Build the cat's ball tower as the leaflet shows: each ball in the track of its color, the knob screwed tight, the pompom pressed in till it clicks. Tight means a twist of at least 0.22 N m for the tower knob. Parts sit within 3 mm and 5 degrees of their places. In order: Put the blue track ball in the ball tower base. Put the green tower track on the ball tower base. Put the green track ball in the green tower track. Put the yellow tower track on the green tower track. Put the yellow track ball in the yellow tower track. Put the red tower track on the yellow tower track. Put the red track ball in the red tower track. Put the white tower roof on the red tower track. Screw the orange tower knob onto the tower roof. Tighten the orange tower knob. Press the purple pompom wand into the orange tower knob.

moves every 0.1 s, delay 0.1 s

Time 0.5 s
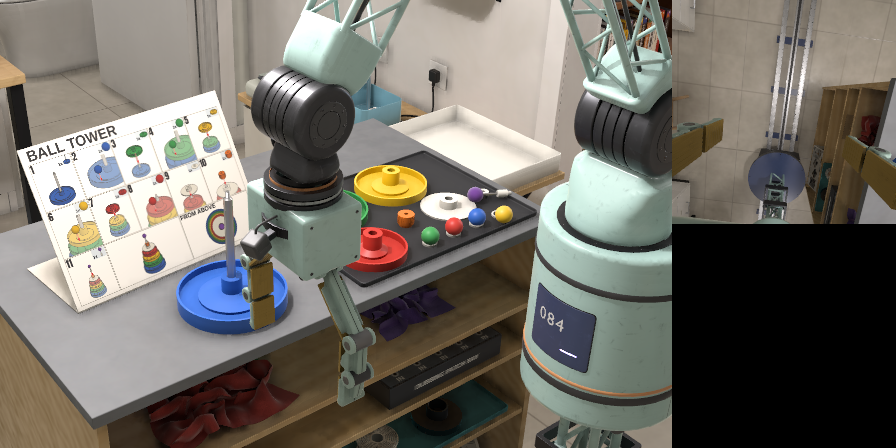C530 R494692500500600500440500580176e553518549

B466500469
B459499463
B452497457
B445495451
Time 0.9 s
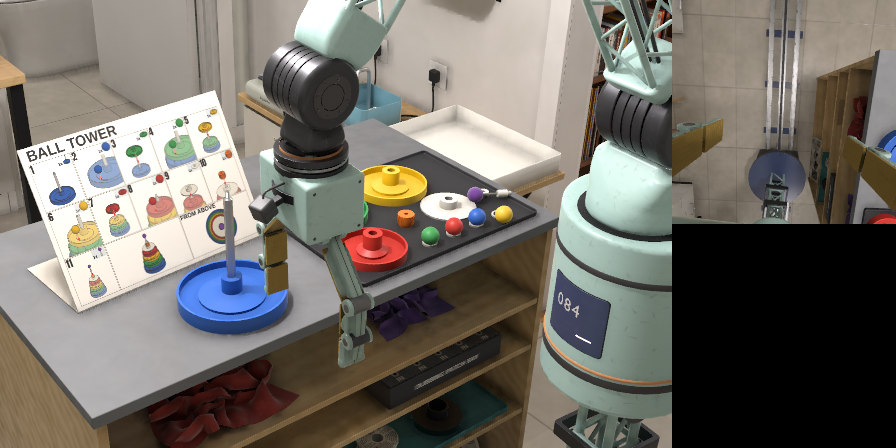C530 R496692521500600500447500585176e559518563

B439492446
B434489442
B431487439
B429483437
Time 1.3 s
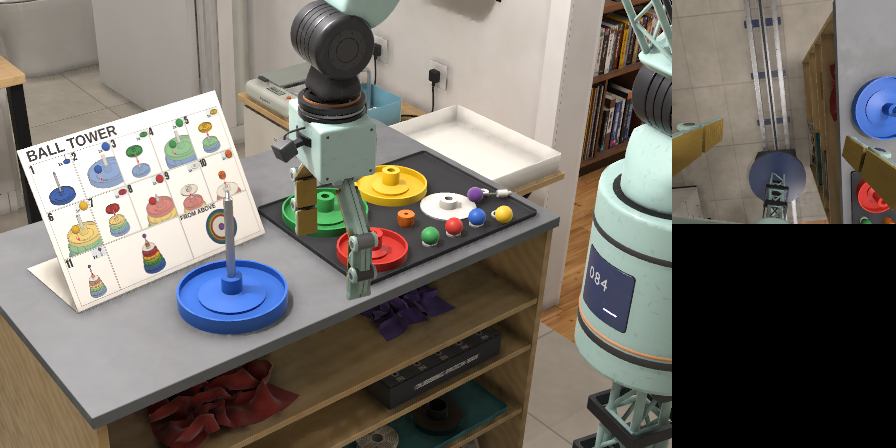C530 R503692561501600500461501592176e571518591

B430479437
B430476436
B433474437
B436472440
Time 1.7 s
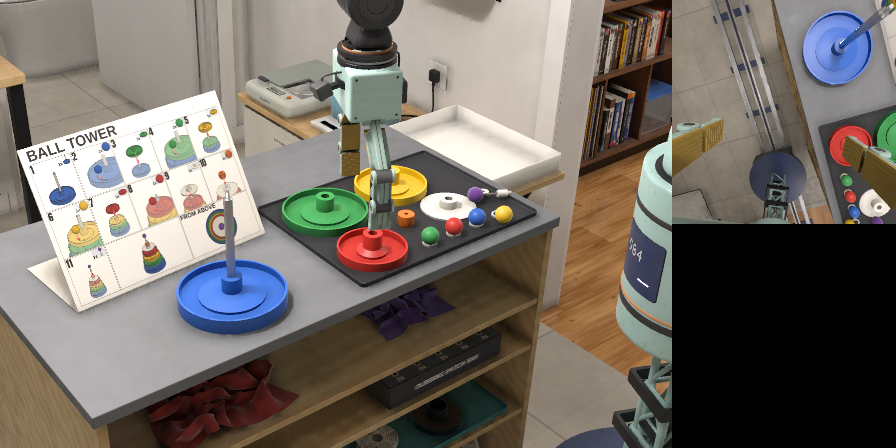C530 R516691609500600499479501598176e588518625

B441470442
B447470446
B453471451
B459473456
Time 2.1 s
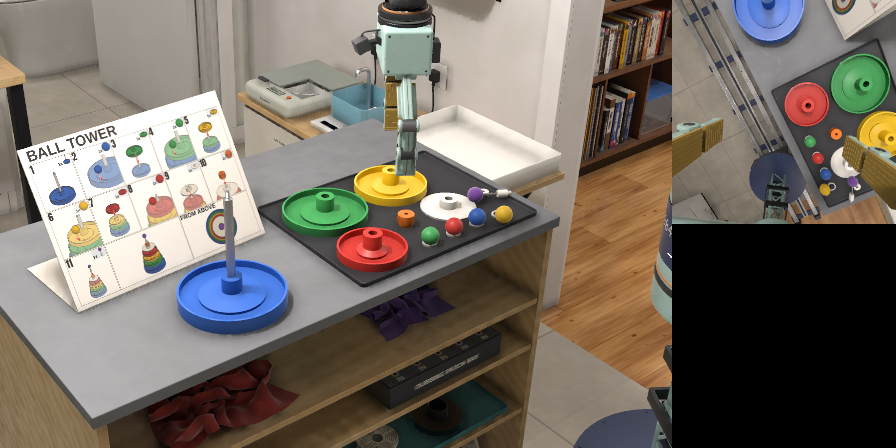C530 R532691653500600499495501600176e607518658

B466476463
B474479469
B481484477
B487490484
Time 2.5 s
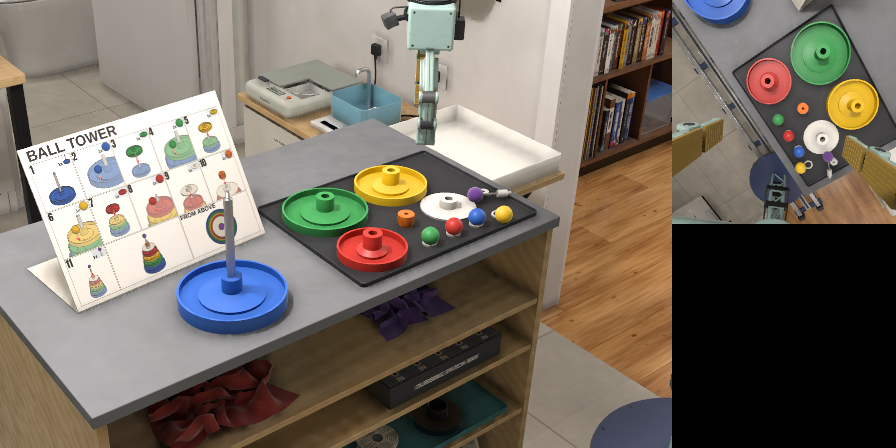C530 R544691681500600499505501600176e621518679

B493495492
hold
hold
hold
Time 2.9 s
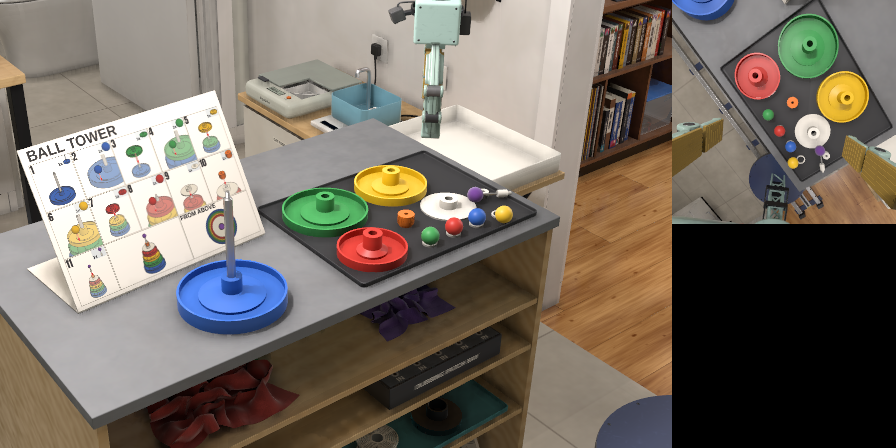C530 R547691686500600499507501600176e625518685

hold
hold
R508512502500494500460
R515524504500488500460
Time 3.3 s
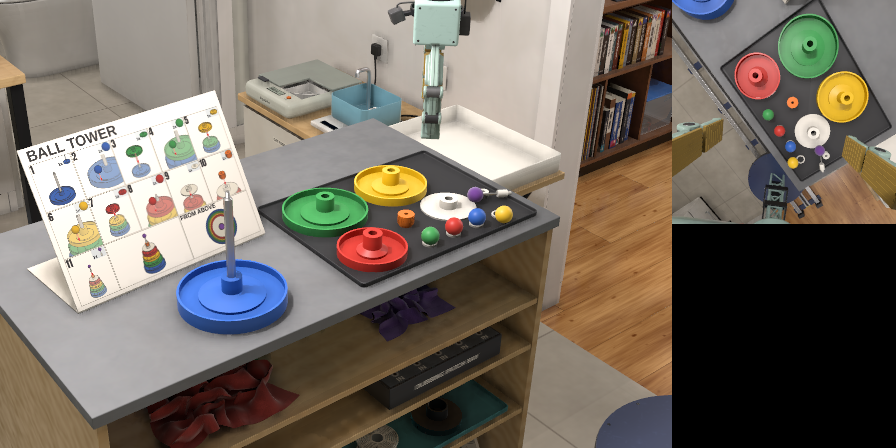C530 R547692686500600500507500600176e625518684

R522535506500484500460
R524537506500482500460
R526539506500481500460
R526539506500481500460
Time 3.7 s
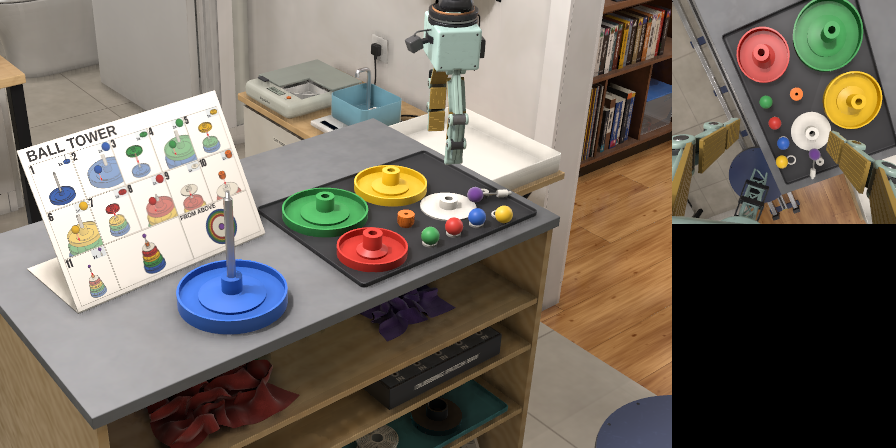C530 R556706688500600500482500598130e620521686

R526538506500482500460
R526539506500482500460
R525539507500481500462
R525538506500481500500
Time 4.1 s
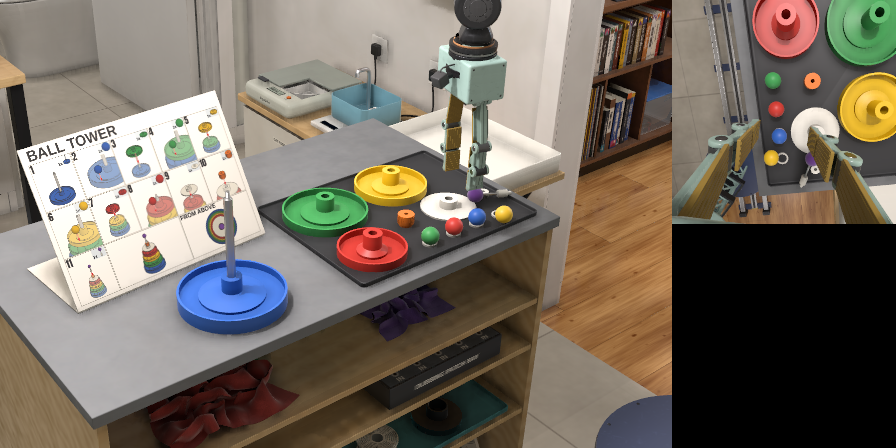C530 R567723691500600499456501590072e611527688

R522533506500484500500
R518526504501488500500
R510514502501493500500
R504505500
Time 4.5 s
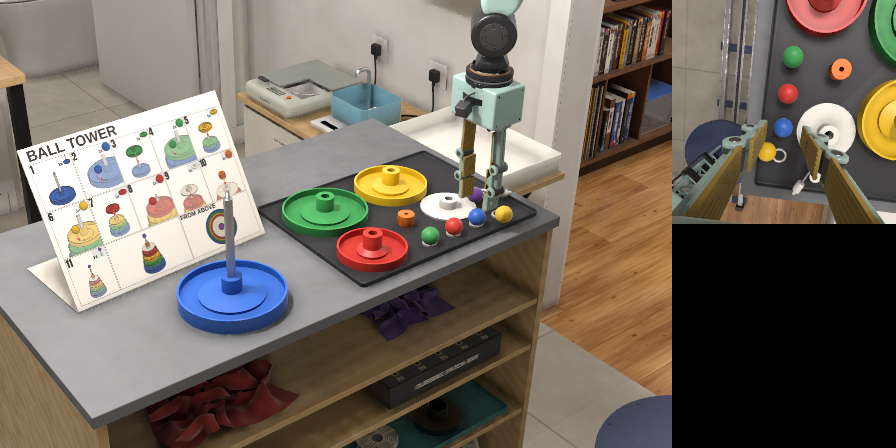C530 R575736693500600500438500579056e602535691

hold
hold
hold
hold
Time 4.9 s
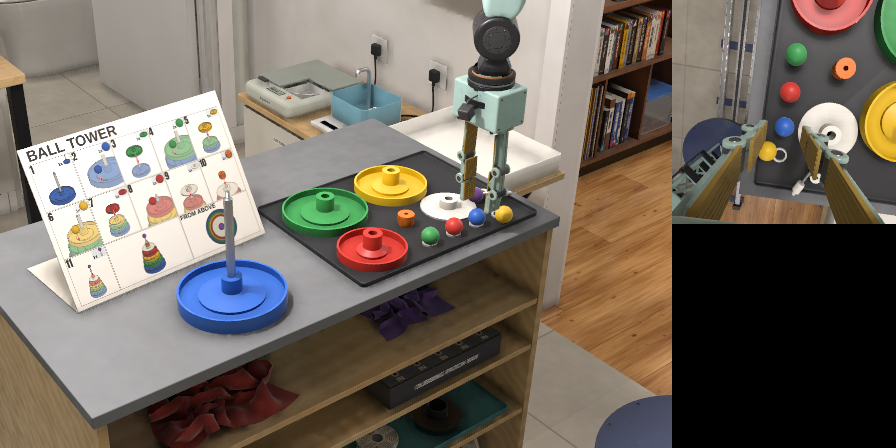C530 R576736693500600500437500578056e601536691

R500509500
R500517500
R499522500
R499518500
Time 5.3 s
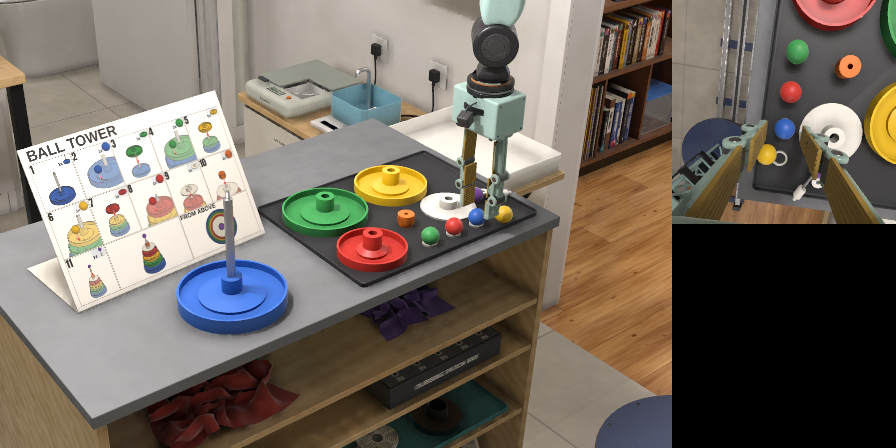C530 R575741693500600500438500578056e598539691

R500511500
hold
R500500500
R500500500500500500460
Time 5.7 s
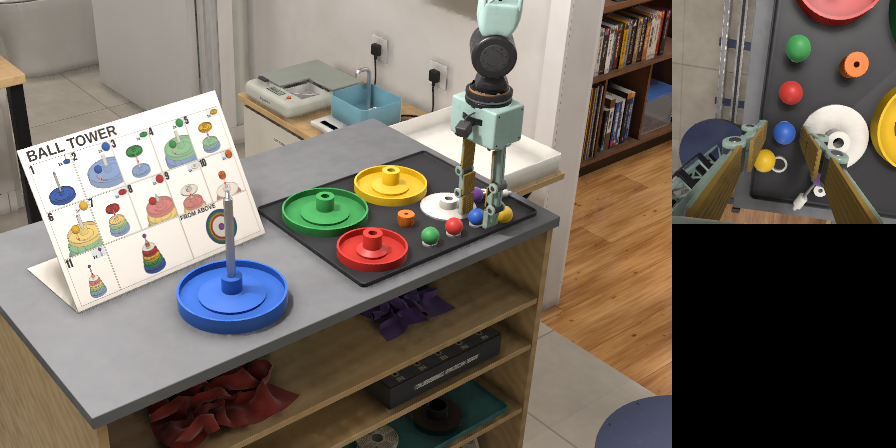C530 R575744693500600500438500578056e593543691

R500500500500500500460
R500500500500500500460
R500500500500500500460
R500500500500500500464
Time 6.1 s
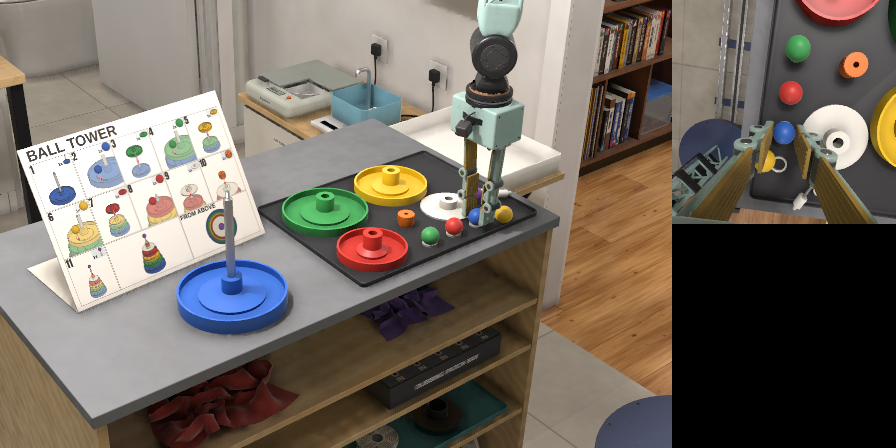C530 R575744693500600500437500578035e594543691

hold
hold
hold
R500487500
R499472500
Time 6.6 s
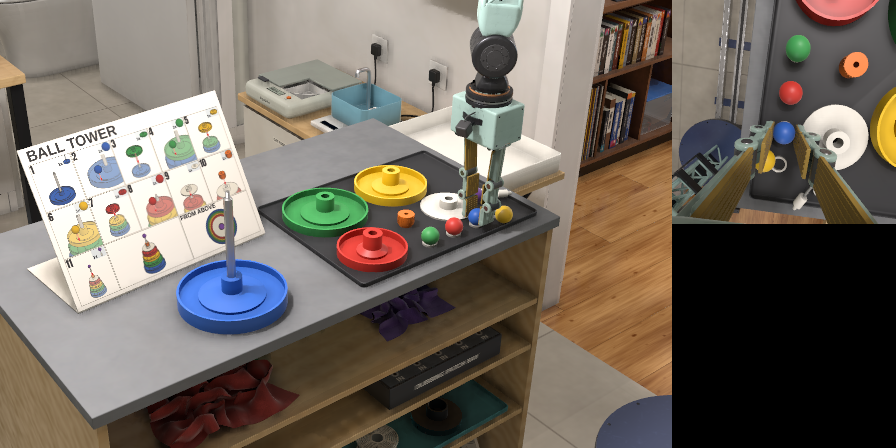C530 R575744693500600500438500578034e594543691

R495457497
R488454493
R475461486
R464473479
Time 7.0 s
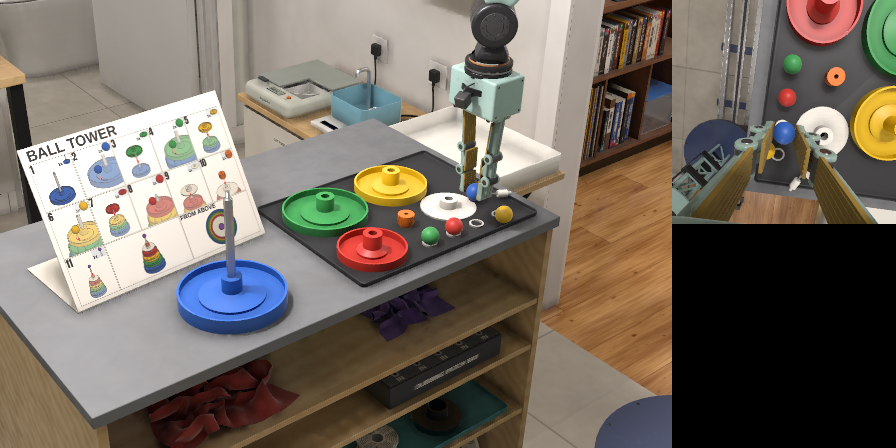C530 R572727691499600500438499578034e606531689

R455489475
R453498473
R452504472
R452505472
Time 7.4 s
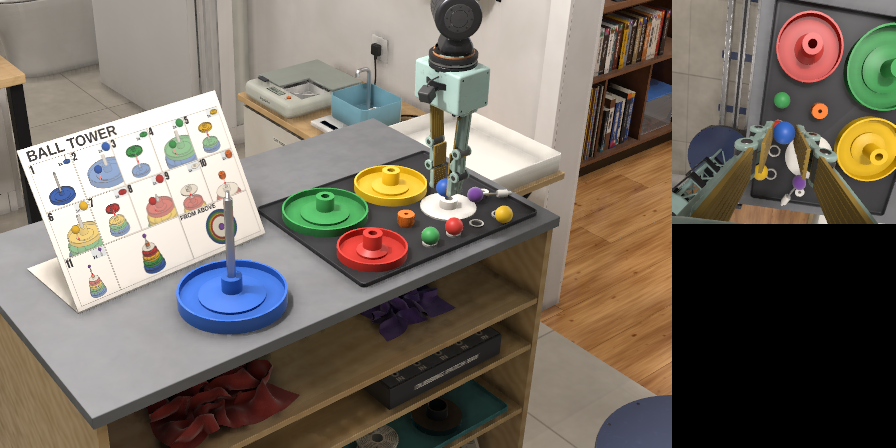C530 R554722681502600501438500578034e606531682

R452505472
R451505473
R452505472
R452504472
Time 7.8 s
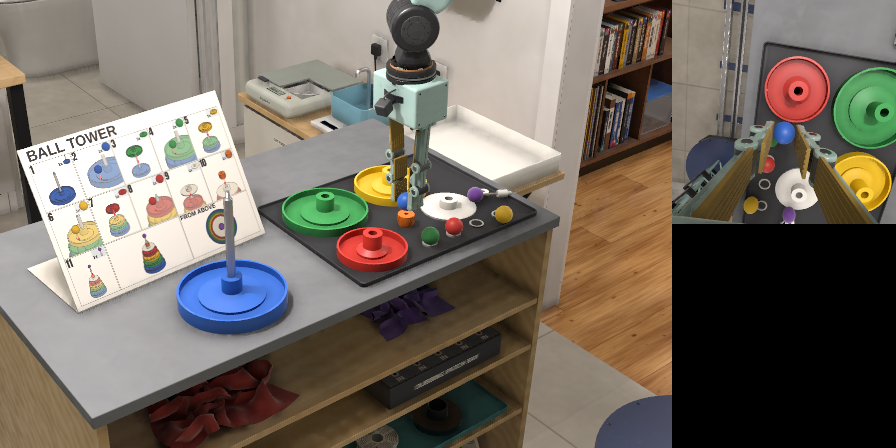C530 R534724669502600501438501578034e598539674

R452505472
R452505473
R452505473
R453505473
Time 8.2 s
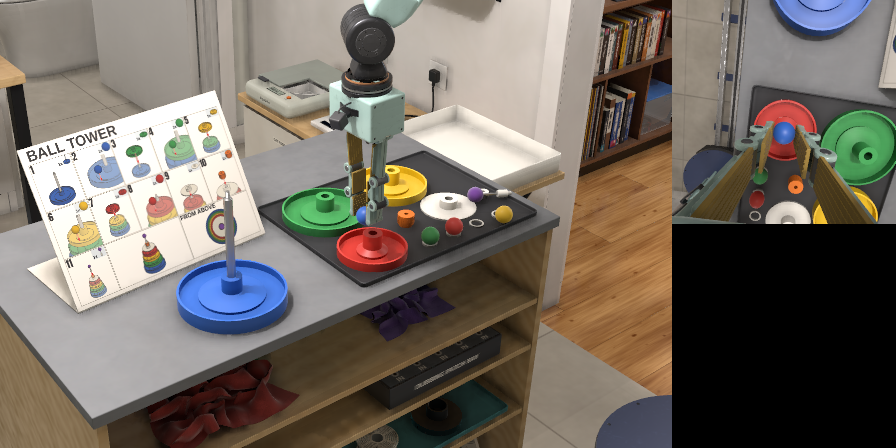C530 R515726658502600501438501578034e589549667

R453505473
R452505473
R452505473
R452506473
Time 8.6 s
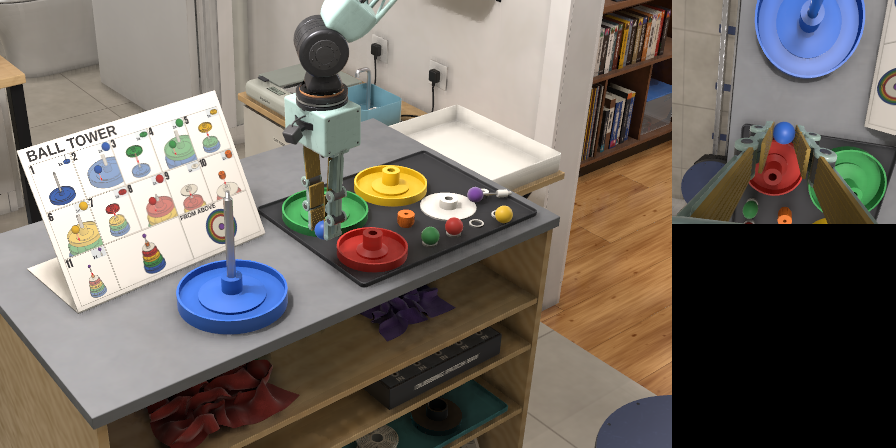C530 R495727647502600501438501578034e580561661

R452508472
R455509474
R464514480
R476516487
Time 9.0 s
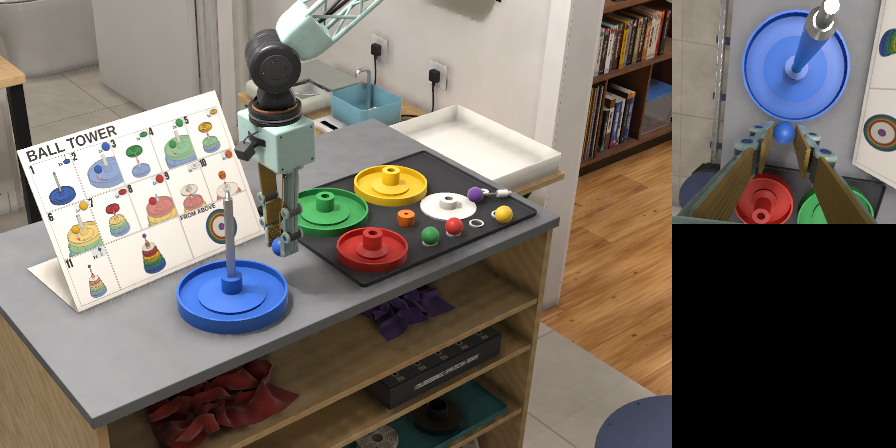C530 R477730636503600501437501578034e571577655

R488512493
hold
hold
hold
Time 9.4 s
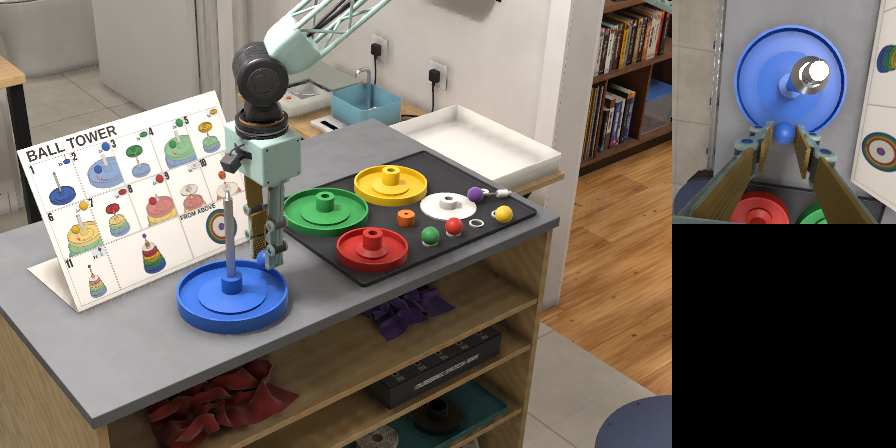C530 R472734633500600500437500578034e568584653

R500508501
R500515501
R499520501
R500516500500500500514
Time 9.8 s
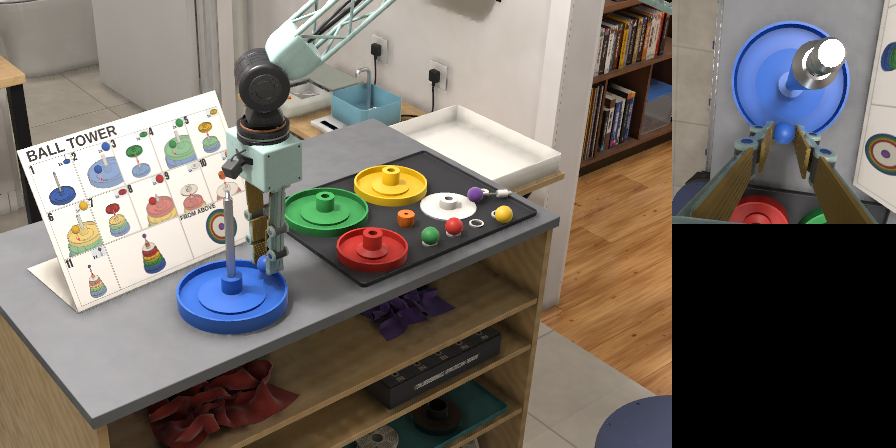C530 R472738633501600500437500578034e567585653

R500509500
R500503500
hold
hold
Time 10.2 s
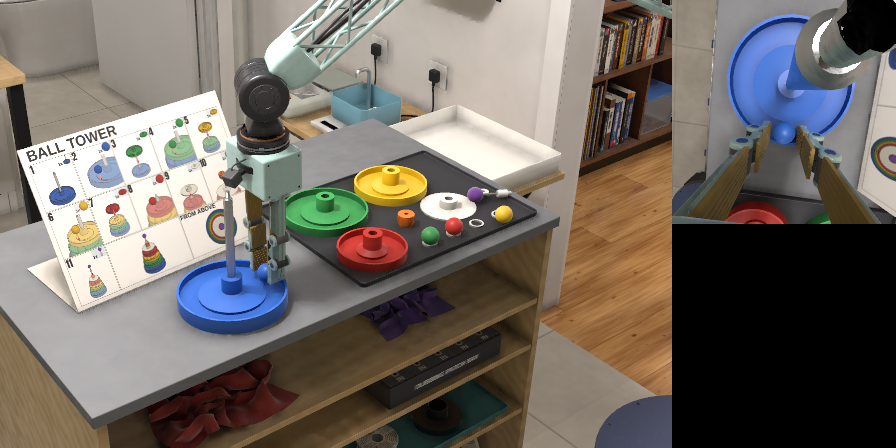C530 R472741633501600500437500578048e566588653

hold
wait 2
R501488505500500500508
R504478512
R510473526
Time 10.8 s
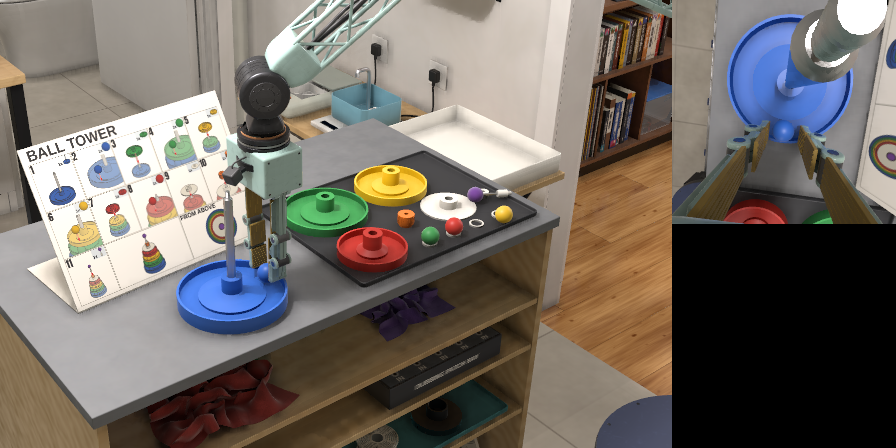C530 R472739635500600500437500578048e566587653

R516481538
R518488547
R519493549
R519497549500500499500
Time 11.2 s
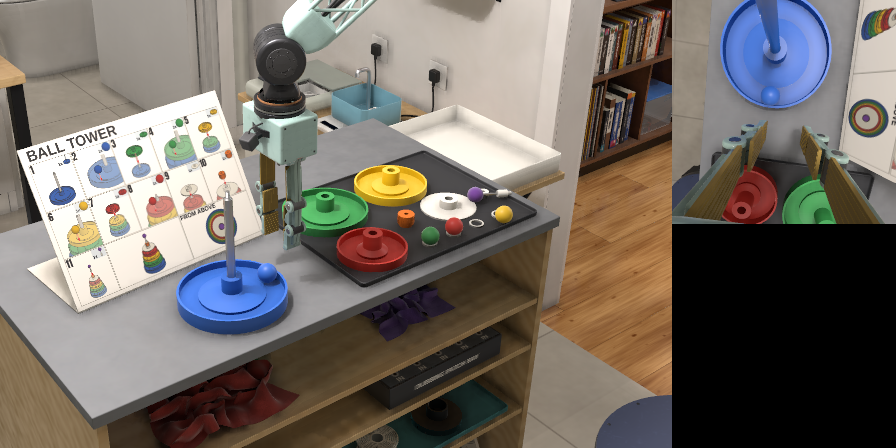C530 R479731651499600500437500578056e571575662

R519498550
R520497549
R519497549
R519498549
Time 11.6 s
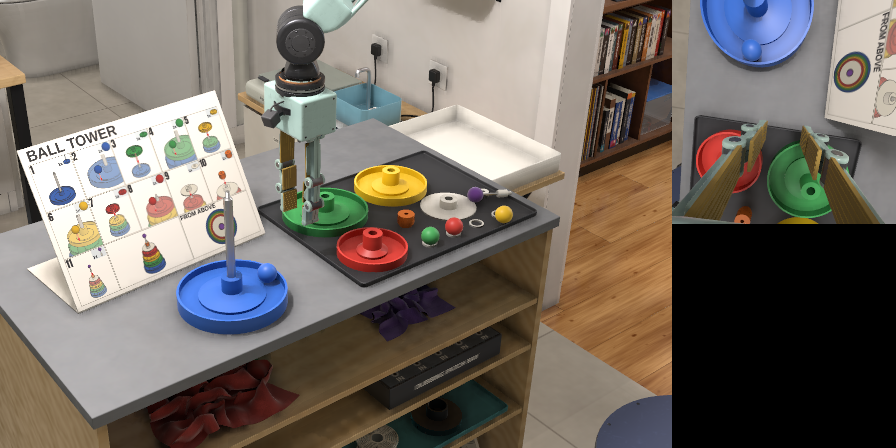C530 R487730671499600499437500578056e575567674

R519498550
R519500549
R518503547
R514509536
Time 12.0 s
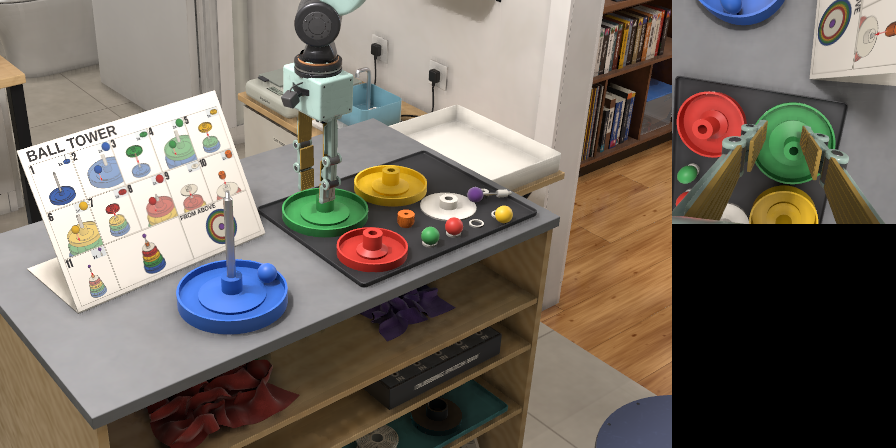C530 R494730691499600499437500578056e578562687

R510512524
R505509511
hold
R500500500
